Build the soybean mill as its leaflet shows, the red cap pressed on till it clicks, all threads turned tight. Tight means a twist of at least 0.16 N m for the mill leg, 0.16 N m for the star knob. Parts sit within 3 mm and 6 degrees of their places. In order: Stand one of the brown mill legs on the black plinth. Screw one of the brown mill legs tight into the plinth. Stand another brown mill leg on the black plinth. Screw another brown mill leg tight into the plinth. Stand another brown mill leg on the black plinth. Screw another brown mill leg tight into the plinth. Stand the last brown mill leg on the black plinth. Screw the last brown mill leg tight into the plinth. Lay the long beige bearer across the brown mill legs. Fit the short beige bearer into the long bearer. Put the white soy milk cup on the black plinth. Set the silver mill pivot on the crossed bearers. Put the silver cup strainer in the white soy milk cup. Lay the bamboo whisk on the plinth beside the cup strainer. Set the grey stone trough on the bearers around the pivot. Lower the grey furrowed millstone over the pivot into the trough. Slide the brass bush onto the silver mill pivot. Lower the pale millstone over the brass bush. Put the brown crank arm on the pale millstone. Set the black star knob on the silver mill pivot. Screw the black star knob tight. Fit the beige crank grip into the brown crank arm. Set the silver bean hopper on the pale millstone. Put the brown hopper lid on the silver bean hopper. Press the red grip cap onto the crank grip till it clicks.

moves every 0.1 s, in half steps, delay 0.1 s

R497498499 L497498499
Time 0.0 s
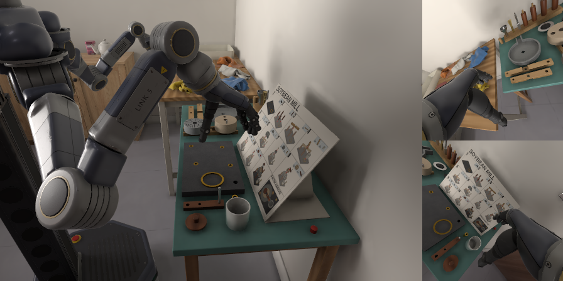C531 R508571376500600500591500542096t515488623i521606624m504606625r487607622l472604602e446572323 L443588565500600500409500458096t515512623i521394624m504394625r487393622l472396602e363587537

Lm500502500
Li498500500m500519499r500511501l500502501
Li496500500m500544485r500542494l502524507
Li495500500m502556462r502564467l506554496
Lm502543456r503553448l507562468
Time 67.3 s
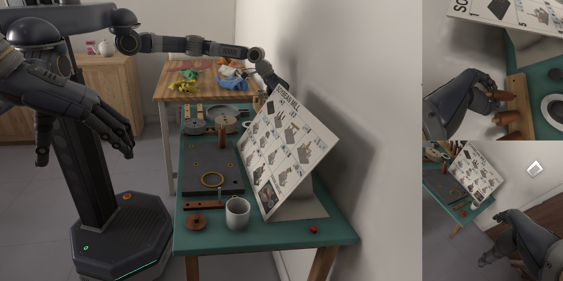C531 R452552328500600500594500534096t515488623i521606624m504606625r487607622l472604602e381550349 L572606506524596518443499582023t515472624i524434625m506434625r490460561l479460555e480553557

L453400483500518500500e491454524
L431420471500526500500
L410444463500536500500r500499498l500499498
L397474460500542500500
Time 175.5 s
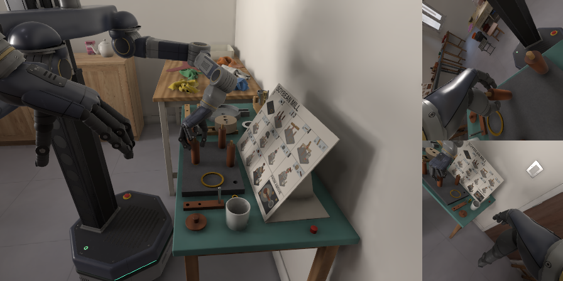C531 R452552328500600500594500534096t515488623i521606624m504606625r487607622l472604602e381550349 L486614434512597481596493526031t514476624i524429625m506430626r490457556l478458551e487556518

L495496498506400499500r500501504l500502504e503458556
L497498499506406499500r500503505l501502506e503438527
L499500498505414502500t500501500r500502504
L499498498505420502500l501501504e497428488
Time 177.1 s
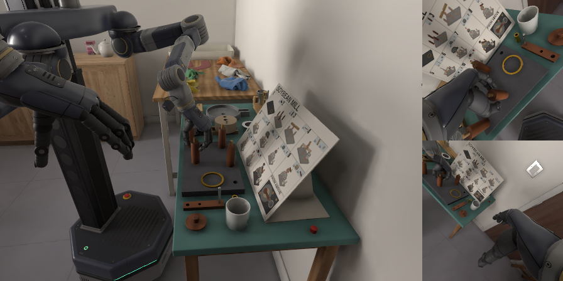C531 R452552328500600500594500534096t515488623i521606624m504606625r487607622l472604602e381550349 L486614434478597506403477508033t515477624i524429625m506429626r490460566l479461559e484532508

L497500508492388506500e492514466
L498498505493402503500
L497498503496444502500
hold
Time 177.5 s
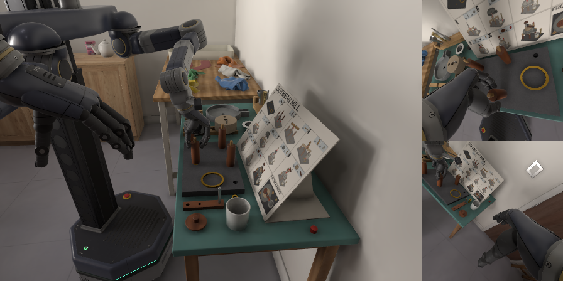C531 R452552328500600500594500534096t515488623i521606624m504606625r487607622l472604602e381551349 L486614434478596483424472441033t515477624i524429625m506429626r490460566l479461559e483535501

L499500503
hold
Lt500495500i500505500m501506499
L499500503500504500500t500490500i500511500
L499500503500512500500
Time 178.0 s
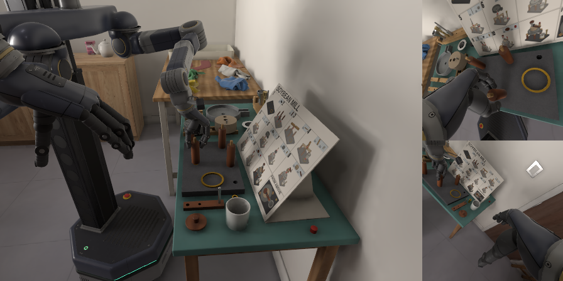C531 R452552328500600500594500534096t515488623i521606624m504606625r487607622l472604602e381550349 L486614434478596483426472439032t515476624i524430625m506430626r490460566l479461559e483536501

L498498501500530500500t501492498i499503499m500504498r500500499
L497498499500554500500t502476491i498509496m499511495r500500497l500499498e504492514
L499500498498580501500t504463483i497517493m499518492l501500497
L499500498498600501500t504463483i497519493m499519492r500500497e510488542
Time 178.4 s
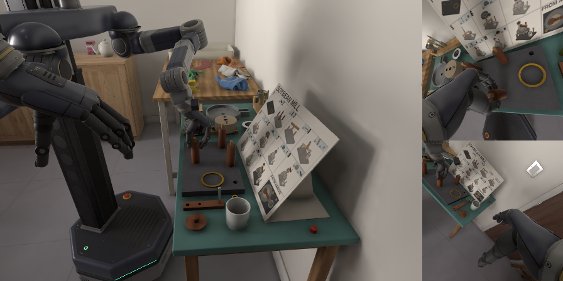C531 R452552328500600500594500534096t515488623i521606624m504606625r487607622l472604602e381550349 L486614434475596489414473458025t516472624i524432626m506432625r490460565l479461559e483535503

L499498498498606501500t504462482i497521493m499522491r500500497l501500498
L497498497498608501500l500500498e510502548
L496500500498608501500r500500497l500500498
L496500500498608501500r500500497l500500498e509518544
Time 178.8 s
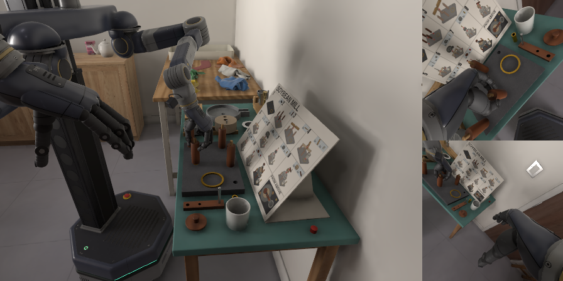C531 R452552328500600500594500534096t515488623i521606624m504606625r487607622l472604602e381550349 L486614434474596509409472531024t516471624i524433625m505433625r490460561l479461556e486533513

L494500501501604502500
L495500502501600502500t503462482r500499497l500499498
L495500502501598502500e505536515
L495500502501598502500
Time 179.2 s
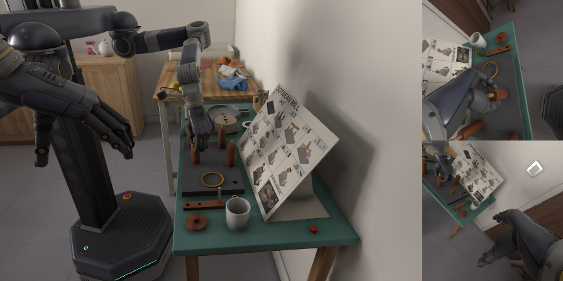C531 R452552328500600500594500534096t515488623i521606624m504606625r487607622l472604602e381551349 L486614434489596525459473587023t516471624i524433625m505433625r491460559l479461553e487539521

L495500504501600502500r499499499l500499499
L495500504502604499500e499538478
L495500504502606499500
L496500506502608499500r500499499l500499499
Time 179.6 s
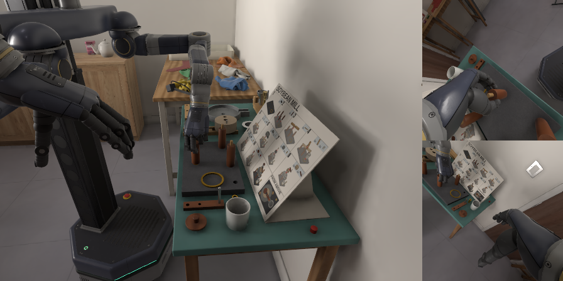C531 R452552328500600500594500534096t515488623i521606624m504606625r487607622l472604602e381550349 L486614434509596526530473591023t516471624i524434625m505433625r490458557l478459552e487547520

L496500506502608499500e492516451
L499500507502610499500
L499500507502610499500e487500440
L499500507501608497500
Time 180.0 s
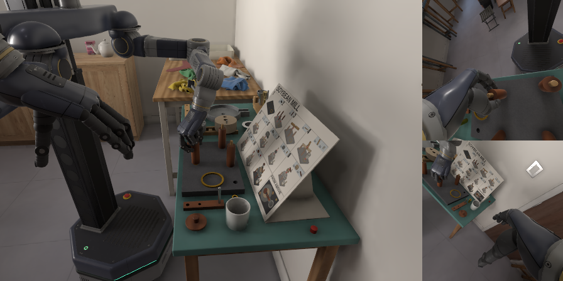C531 R452552328500600500594500534096t515488623i521606624m504606625r487607622l472604602e381550349 L486614434524596511588473540023t516471624i524434625m505433625r490458556l478458551e486552511

L501500506501608497500e485486446
L501500506501608497500
L502500505501608497500t502462482r500499500
L502500505499608498500e488484468
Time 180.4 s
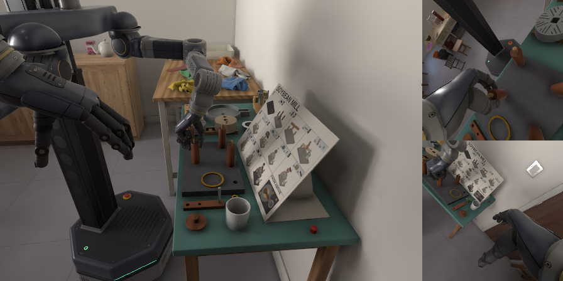C531 R452553328500600500594500534096t515488623i521606624m504606625r487607622l472604602e381551349 L486614434524596489589473463023t516472624i524434625m505433625r490458556l478458551e483550500

L502500504499576498500
L499500503499532498500
hold
hold
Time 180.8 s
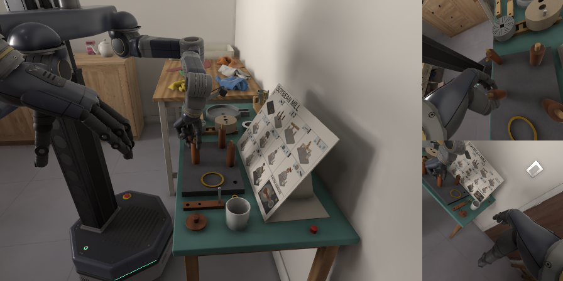C531 R452552328500600500594500534096t515488623i521606624m504606625r487607622l472604602e381551349 L486614434515596478556474422023t515472624i524434625m505433625r490457556l478458551e482548496

L498498501499498498500t501474490i498513496m501514495
L498498501498492496500t500494498i500503499m500503499
L498500501498474496500t500501500i500499500m500499500
L498500501497452499500t500502500i500498500m499498500
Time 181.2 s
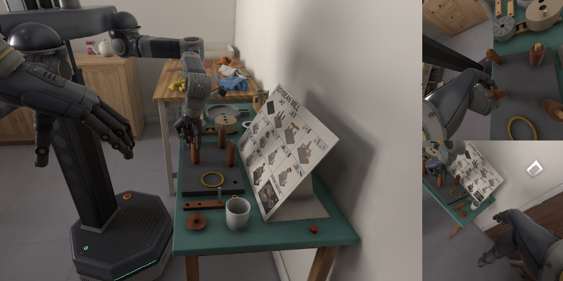C531 R452552328500600500594500534096t515488623i521606624m504606625r487607622l472604602e381551349 L486614434516596479558473423024t515472624i524434625m505433625r490457556l478458551e482548496

L497498499497424499500t501503500i500497500m500496500e507508516
L497498499499402498500t501503500i500496500m500496500
L497498499500394500500m500497500e512508536
L497500499498392501500i499498500m500501500
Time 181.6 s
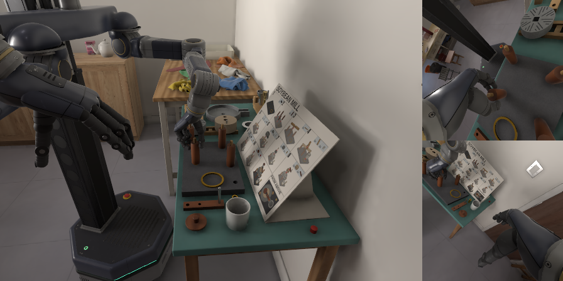C531 R452552328500600500594500534096t515488623i521606624m504606625r487607622l472604602e382551349 L486614434526596490589472464031t515476624i525430625m505429625r490457556l478458551e483551500

L498500501500392500500t500502500i499501500r500502503l500501503e513506553
L500498500500392500500t500501500m501501500r500503504
L502498499500392500500r500502506l501502506e510496552
L500498500498390501500m501500500
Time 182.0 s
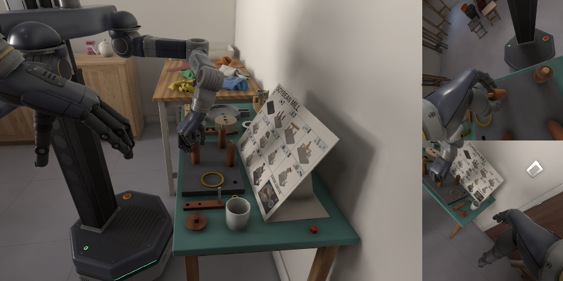C531 R452552328500600500594500534096t515488623i521606624m504606625r487607622l472604602e381550349 L486614434525596512587472541033t515478624i524429625m505430625r490459558l478459553e486552510

L501498502499390498500m501500500r500500504l501501504e507482545
L501498502500392500500e504470535
L500498500498396501500r500500502
L503500501500400500500e500456509
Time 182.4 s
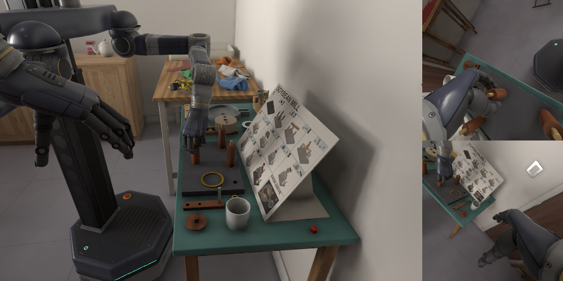C531 R452552328500600500594500534096t515488623i521606624m504606625r487607622l472604602e381550349 L486614434508596527528472592033t515478624i524429625m506429625r490460564l479461558e487547520

L503500503500402500500
L502498504500400500500
L500498504500400500500e494464476
L502498504499398498500
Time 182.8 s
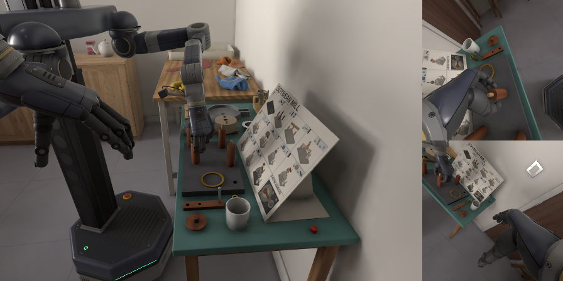C531 R452552328500600500594500534096t515488623i521606624m504606625r487607622l472604602e381550349 L486614434490596526466472590033t515478624i524429625m506429625r490459564l479461558e487538520

L502498504499394498500e492476462
L500498504500392500500
L500498504500392500500e490496448
L498500505500392500500r500500501l500500501e488498448
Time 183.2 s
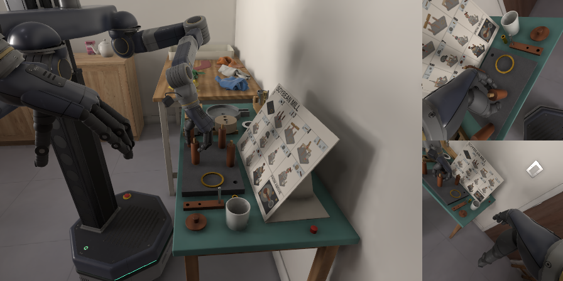C531 R452552328500600500594500534096t515488623i521606624m504606625r487607622l472604602e381550349 L486614434475596511412472539033t515478624i524429625m506429625r490459564l479461558e485533513

L498500505500390500500
L496500506500390500500e488514453
L495498504500416500500r500500501
L497498503500462500500t500499500
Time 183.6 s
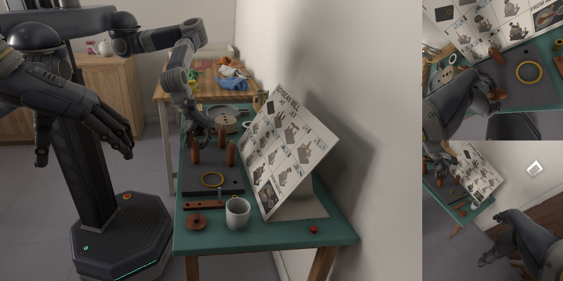C531 R452552328500600500594500534096t515488623i521606624m504606625r487607622l472604602e381550349 L486614434476596486417472452033t515478624i524429625m506429625r490459565l479461559e483534502

L499500503
L499500503500500500500
hold
hold
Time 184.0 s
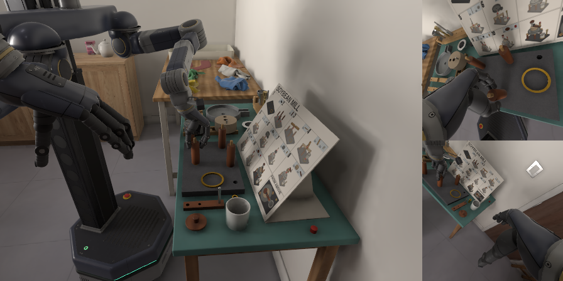C531 R452552328500600500594500534096t515488623i521606624m504606625r487607622l472604602e381550349 L486614434479596482426472439032t515477624i524429625m506429625r490460566l479461559e483535500

L498498501500504500500t500492500i500508500m500509500
L499498503500510500500t500496499i500502499m500502499
L501498502500526500500t501484496i499508498m500507497r500500498l500500499
L499500498498546501500t503472489i498513495m499512493r500500497l500500497e504492514
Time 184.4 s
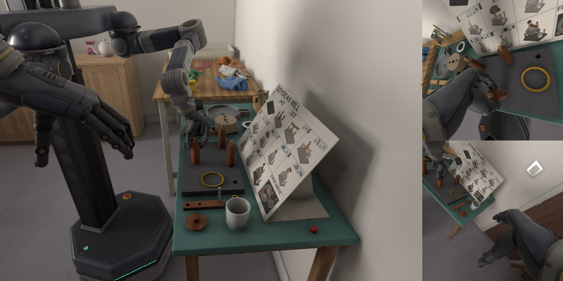C531 R452552328500600500594500534096t515488623i521606624m504606625r487607622l472604602e381550349 L486614434478596484424473441027t515474624i524432626m506432626r490460566l479461559e483535501

L499498498498574501500t504463483i498519494m499518492l501500497
L499498498500598500500r500500497e510492537
L499498498500606500500t502470488i498516495m500516494r500500497l501499498
L497498499498608501500t501475491i498513496m501514495l500500498e510500548
